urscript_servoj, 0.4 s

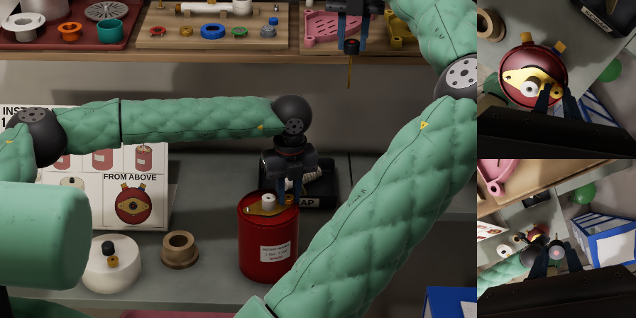R joints -44 143 51 73 -55 94 -155, 879 -375 526, 0 1 -100, 0 -100 -1, 30. L joints 94 0 -93 74 -86 87 -82, 805 -264 187, 1 0 -100, 42 -91 0, 24. Torso joints 633. Camera -481 -396 1182, 81 15 -57, 17 -98 -2
servoj([-0.7692, 2.4895, 0.8910, 1.2730, -0.9578, 1.6352, -2.7133]) # right
rq_move(184) # right
servoj([1.6445, 0.0031, -1.6313, 1.2831, -1.4977, 1.5262, -1.4278]) # left
rq_move(200) # left
set_torso([0.633])

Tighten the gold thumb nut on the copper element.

rq_move(255) # right
servoj([1.6410, 0.0039, -1.6260, 1.2830, -1.5004, 1.5302, -1.5418]) # left
rq_move(255) # left
